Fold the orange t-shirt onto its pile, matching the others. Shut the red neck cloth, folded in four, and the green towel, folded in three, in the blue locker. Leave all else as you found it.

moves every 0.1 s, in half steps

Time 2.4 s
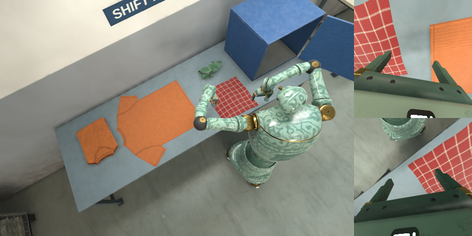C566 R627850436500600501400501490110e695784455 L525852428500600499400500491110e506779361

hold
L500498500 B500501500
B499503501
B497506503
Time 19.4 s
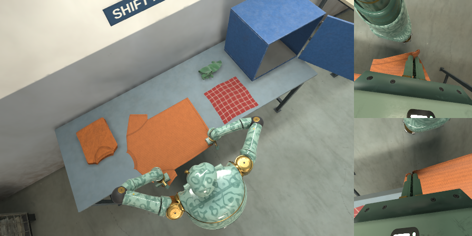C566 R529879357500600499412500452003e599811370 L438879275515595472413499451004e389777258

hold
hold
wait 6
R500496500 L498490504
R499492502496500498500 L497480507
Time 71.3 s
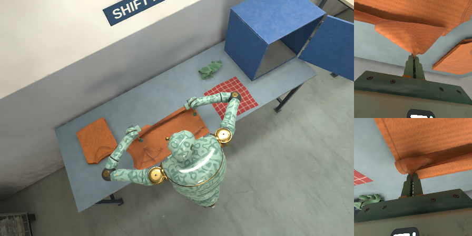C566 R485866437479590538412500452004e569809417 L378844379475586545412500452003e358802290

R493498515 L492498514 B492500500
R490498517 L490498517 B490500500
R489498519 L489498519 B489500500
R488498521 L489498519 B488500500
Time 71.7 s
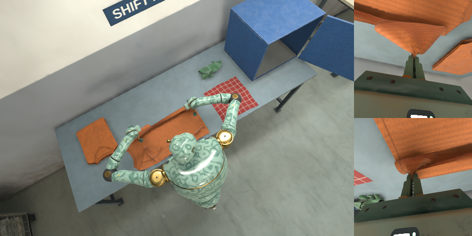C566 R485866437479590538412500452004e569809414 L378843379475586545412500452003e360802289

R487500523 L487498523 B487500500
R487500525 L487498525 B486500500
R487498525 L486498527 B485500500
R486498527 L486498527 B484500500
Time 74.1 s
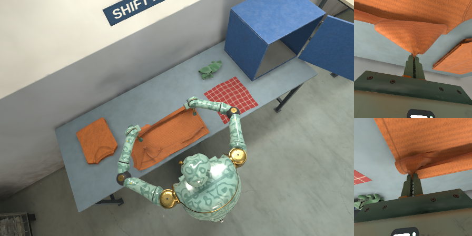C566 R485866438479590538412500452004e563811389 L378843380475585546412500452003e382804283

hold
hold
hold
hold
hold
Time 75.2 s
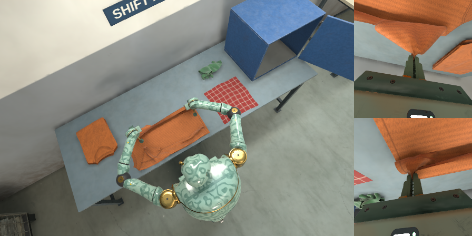C566 R486866436478589540412500452004e565811389 L379844378474584547412500452003e382804281

R512504479510500507500 L516514465508500506500
R512504474512500508500 L519520458510500507500
R512506474514500508500 L522524457513500506500
R511508476514500508500 L522526457513500506500
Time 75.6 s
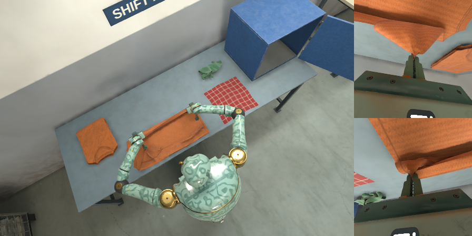C566 R488867432474584547412500452004e572813388 L383848370470579553412500452003e378807271

R512508479515500507500 L521526459510500507500
R514508480515500507500 L520528461510500507500
R511508481515500507500 L520528461512500508500
R510510483515500507500 L520528461510500507500
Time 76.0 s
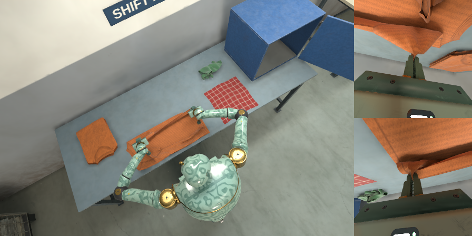C566 R490869428469576557412500452004e578816386 L388855361466572561412500452003e377811262

R510510483514500508500 L519530463508500506500
R510512483510500507500 L519532463507500503500
R509512484509500504500 L519532463505500502500
R509512484509500504500 L519534463505500502500
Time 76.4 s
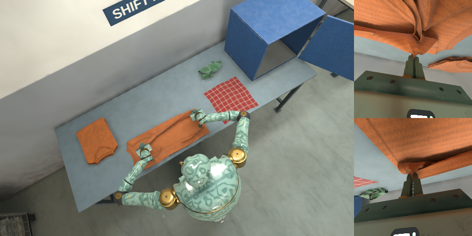C566 R492872425466571562413500452004e582819384 L391861354465568564412500452003e377815255

R508514486507500503500 L518538464
R508516486507500503500 L518540464503500503500
R506516487509500504500 L517540466503500503500
R505514489508500506500 L514538469503500503500e503512484
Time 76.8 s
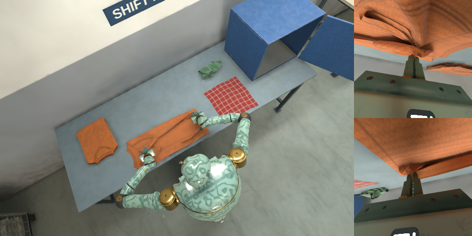C566 R493875421463565566413500451004e584823383 L396870346464565566412500452003e378819250

R507514490506500505500 L513536471504500502500e504510486
R505510494505500502500 L510528478504500502500
R502506495 L509520484
R501502498
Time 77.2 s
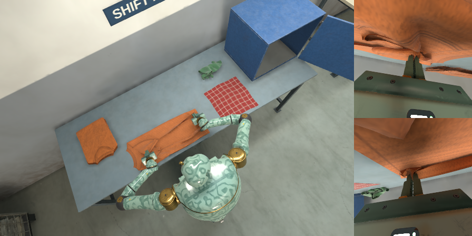C566 R494877420462562568413500451004e586825381 L398876342463564568412500452003e378821247

hold
hold
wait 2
L501502498500498500510
R502500501498500499510 L502504496498498499500
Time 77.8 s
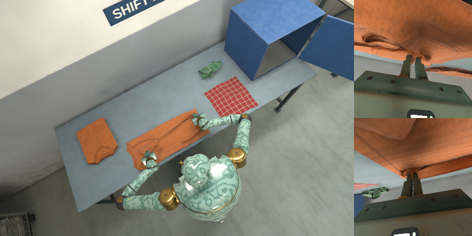C566 R494878420462563568413500451004e586825381 L398876342463564567413500451013e378821247

R504502502495500498500 L502504495
R504500500493500497514 L502502495496500498515
R508498501493500497500e503484503 L502502495495500498500
R511496505495500498515 L502498495493500497515
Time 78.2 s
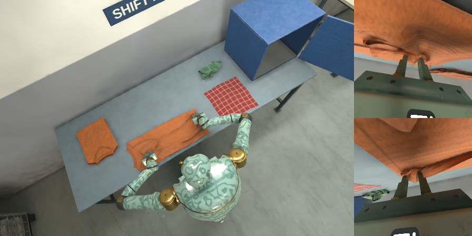C566 R496878421464567565413500451041e586823382 L398877341463567565413500451041e378821247

R513498506495500498500 L502496496493500497500
R512494503493500497500 L502494496494500495500
R507486499488496492500 L501488492488496492500
R501476494482494487500 L501476487482492487500
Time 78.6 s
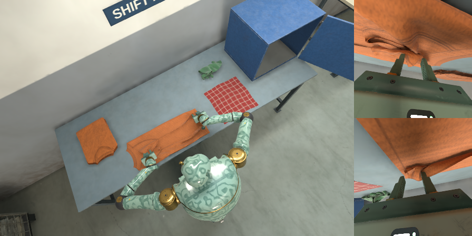C566 R498876421466573559413500450043e587820382 L398875339466573559414500450043e378819248

R496462489476492485500 L503464484478490486500
R492450483476490485500 L502454481476490485500
R492448483476490485500 L499452482476492485500
R490452484476490485500 L497454483474490484500
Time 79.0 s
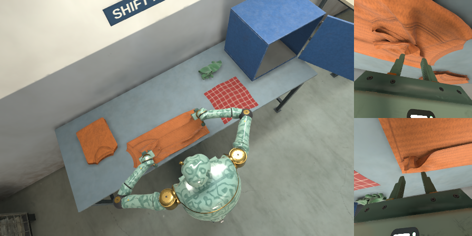C566 R496866418471585543417500444043e584812385 L398866336471585543417500444043e377813250

R486462483477488483500 L495464487477488483500
R483468484480484482500 L496468489480486482500
R480472482481484483500 L496472489481484483500
R475474482482484485500 L493474490481484485500
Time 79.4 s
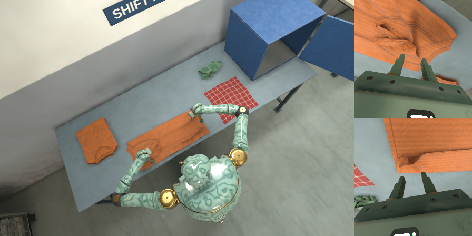C566 R493860415477593529423501436043e577806387 L397860333478593529423501436043e376808253

R473478481482484485500 L493478492482484485500
R473482481484486486500 L494482493484486486500
R480488486487490490500 L495488496487490490500
R486492492492494494500 L497492497492494494500
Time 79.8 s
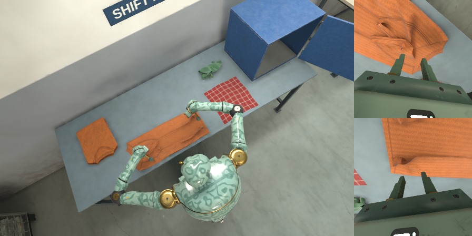C566 R487856411484598515430500429043e567802389 L396856332485598515430500428043e376805256

R494496495 L499496497495496498500
L500498500498498499500
R501498498500500500500
hold
hold
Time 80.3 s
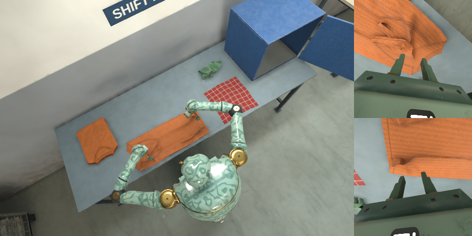C566 R486856411485598514431500428043e566801389 L396856332486598514431500427043e376805257

R500500500 B501500505
B503500514
B506499523
B509499533
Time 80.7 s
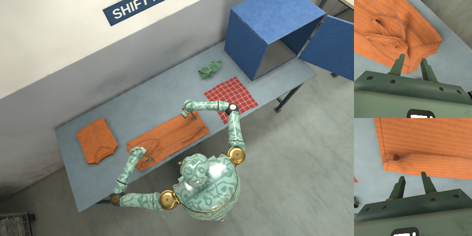C566 R478856411484598513434499425043e561802392 L392856328485598513435500424043e376805253

B512499542
B513498550
B515498558
B517498566
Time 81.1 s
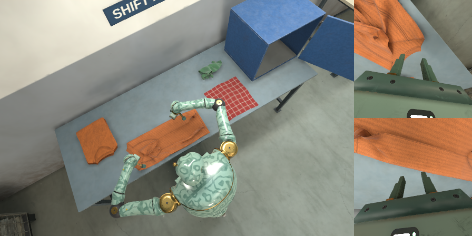C566 R453856408482598510447499415043e539802402 L380856312483598510448500415043e376805238

B519498572
B520498575
L501498498 B521499579
B522499582
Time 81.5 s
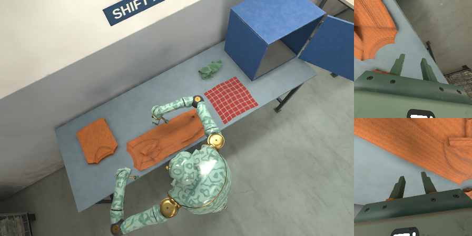C566 R417856397481598506467499405043e503802410 L368856287481598506468500405043e381805214

B522498582
B522498582
B521498580
B520498577
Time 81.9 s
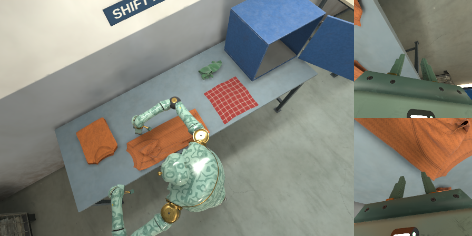C566 R383856377480598501491499400043e463802410 L362856259480598502492500400043e392805191

B519499573
B519499569
B517498562
B515498556
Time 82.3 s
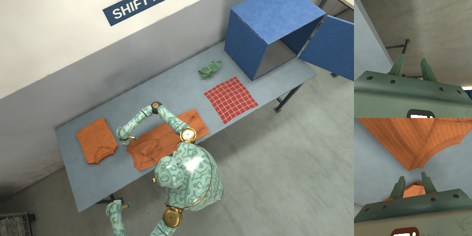C566 R359856355480598497511500401043e430802403 L362856235480598498512500401043e406805173

B512499548
B510499539
B508499529
B505499519
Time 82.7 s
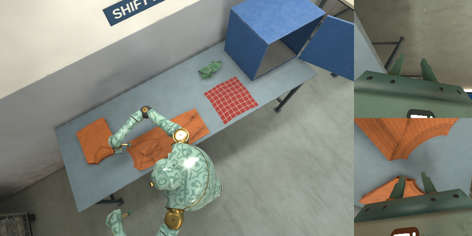C566 R349856342480598495521500402043e412802395 L364856222481598496521500402043e415805165

B502500510
hold
hold
hold
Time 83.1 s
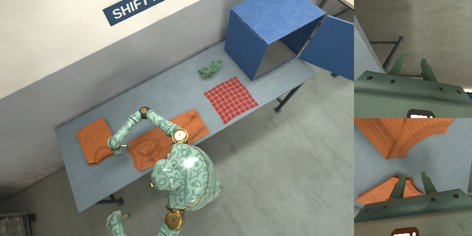C566 R348856339480598495522500403043e410802394 L365856220481598495523500403043e417805163

R500500504501498498500 L503500517502498496500
R499498508502498495500 L507500538503498493500
R496500514505496489500 L509500563503496488500
R494502519507492485500 L512500585505494485500
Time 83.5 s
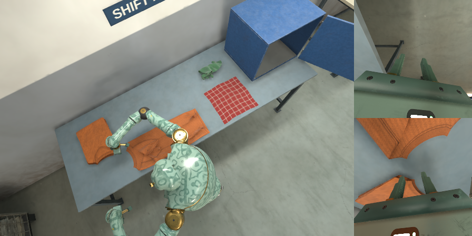C566 R347856342486599497525501403043e409801393 L366856230487599497526500403043e411804168

R493502521506492481500 L515500599506494481500
R495502522506492481500 L517502604509494480500
R495504520508492482500 L517502602510492478500
R495506520509490480500 L516504600510492478500
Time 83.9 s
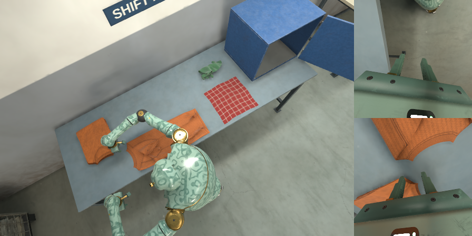C566 R346857346500600502531502405043e406800388 L369857252503600502531501405043e399802182

R496506518509490480500 L514504594509492480500
R496508518508492482500 L514504590509494480500
R497508516508492482500 L515504588510494478500
R500508515509492480500 L516508586510492478500
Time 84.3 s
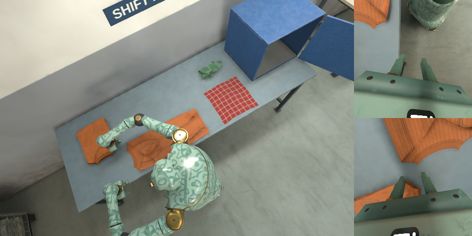C566 R345859350515599508538502407043e402801381 L372858272518598509536501407043e391803198

R501510513509492480500 L514510581509492480500e480522563
R500512511508492482500 L514510576509492480500e484526561
R500512509508490482500 L515510575510492478500
R502512510508490482500 L514510572510492478500
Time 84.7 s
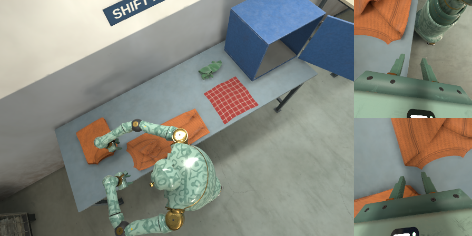C566 R345861352527595514543501410043e398802371 L374860286531594515541501409043e387807211

R503514508509492480500 L513510568509492480500
R504518506509492480500 L512514565508494482500
R510528507508494482500 L510528560507494484500
R517540510509496484500 L510542555508494486500
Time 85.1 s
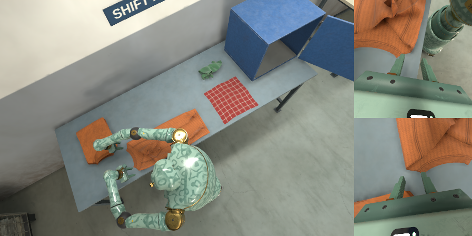C566 R347867354541589522548499412043e395807358 L377865302545587522546499411043e386813224

R525550513509498484500 L509556548507496490500
R531556514508500486500 L508564541506496492500
R526548512507500490500 L507554529504498495500
R517532510505500494500 L504538520503498497500
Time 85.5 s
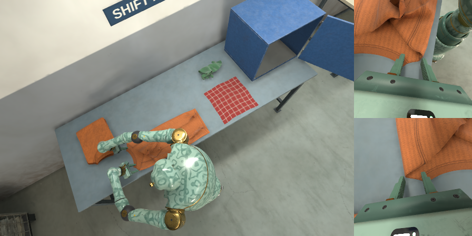C566 R352877357549583527549500413043e395815354 L379877310549583526548499412043e388822232

R509514504 L503518508
R504504502
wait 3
L500500500
R501498498
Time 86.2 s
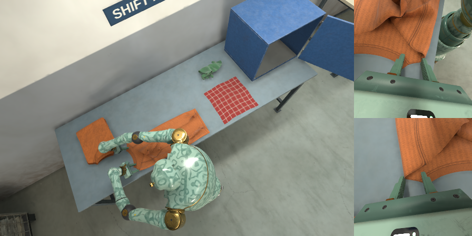C566 R352879357549583527549500413043e395817353 L379879310549583527548500412043e388823233

hold
L501500498
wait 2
R503498499 L502498501
R514500504 L511500505
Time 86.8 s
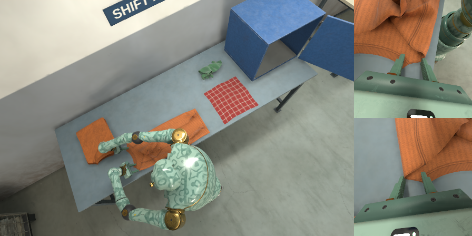C566 R353879357549583527549500413043e395817353 L379879310549583527548500412043e388823233

R525504509500500500497 L521502507500500500496
R529506513 L526506510
R528506511 L525506507
R520506505 L515506505
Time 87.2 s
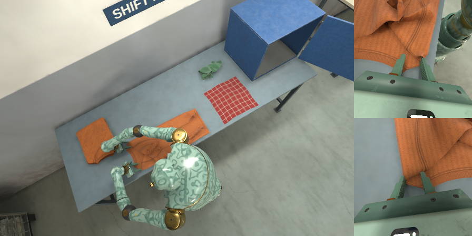C566 R357880359549583528549500413040e397815366 L383880312549583527548500412039e389825233

R510506502 L508508501
R504506500 L504506502
R502506501 L502504501
R502504501 L502504501
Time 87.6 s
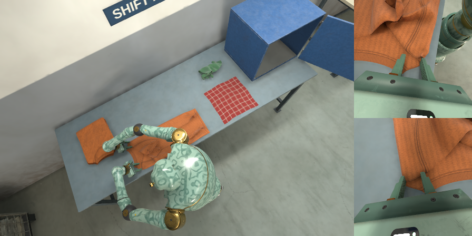C566 R359881359549583528549500413040e398816367 L384881312549583527548500412039e389826233

R502504501 L503506499
hold
R502504501500500500493 L500504500500500500494
R503504499 L499504502
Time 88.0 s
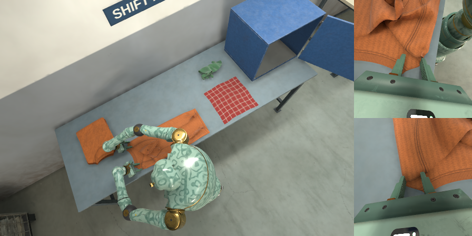C566 R359881359549583528549500413032e398816367 L384882312549583527548500412038e389826233

R503504497498500499495 L499502502500500500490
R503504497 L499502502
R503504497500500500494 L498504504500500500494
R503504497
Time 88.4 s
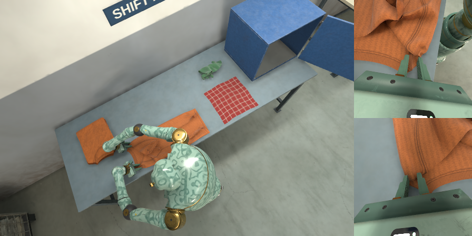C566 R359881359549583528549500413022e398816367 L384882313550582528548500413022e389826234

R503504497498500499494 L499504502499500502495
R503504497 L499504502
R503504497500500500494 L499504502498500499494
R503504497 L498504504
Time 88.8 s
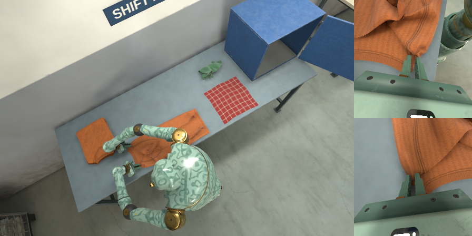C566 R359881358549583528549501413012e398816368 L384882313550582528549500413012e389826234

R503504497498500499496 L498504504500500500496
R503504497
R503504497 L499504502
R503504497
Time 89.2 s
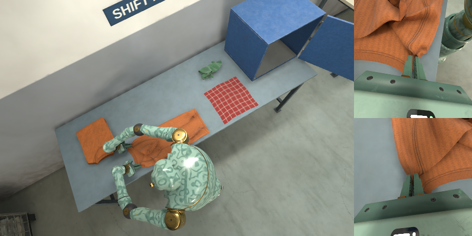C566 R360881358549583527549500413007e398816368 L383882314550582528549500413007e389826235

R502504496 L499504502
hold
hold
R503504499
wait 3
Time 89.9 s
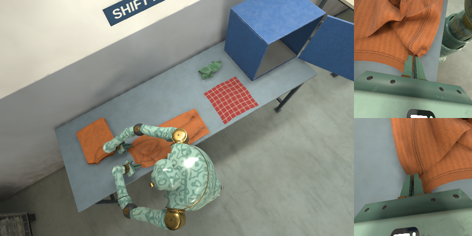C566 R360881357549583527549500413007e398815368 L383882314550582528549500413006e389826236

R502498501499500502500 L502496501498500504500
R504488500498500504500 L504486502495500506500
R507474503495500506495 L506470505494500508495
R509462504492500512500 L511456505492500512500
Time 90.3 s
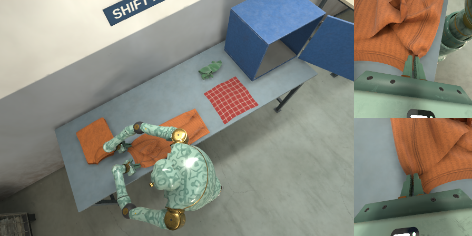C566 R360879358547584526549500413004e399813372 L384879315547585526549500413004e388823235

R511456505492502514500 L513452506492502514500
R511452505492502514500 L513450506491502516500
R511452505491500516500 L515452507491500516500
R513452506490500517500 L515452507490500517500
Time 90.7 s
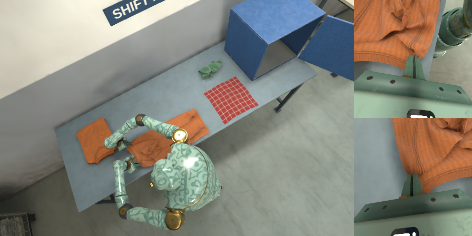C566 R362870359537591520548500413004e403806384 L386869316536591520549500413004e387814236

R514454508490500517500 L516454507490502517500
R514454508490500517500 L518454508490502517500
R516456509490500517500 L518454508490500517500
R516456509490500517500 L518456508490500517500
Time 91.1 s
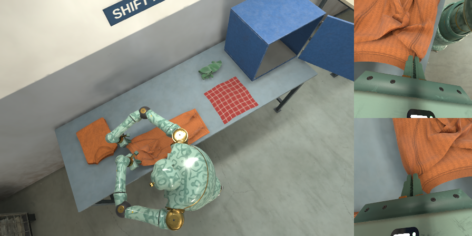C566 R365861360526596514548500413004e411801395 L389861318525596513548500412004e386802239

R518456508489500519500 L520456509490500517500
R519456511489500519500 L520458509489500519500
R519458511490502517500 L520462509490500517500
R517464510493502515500 L516466507491500516500
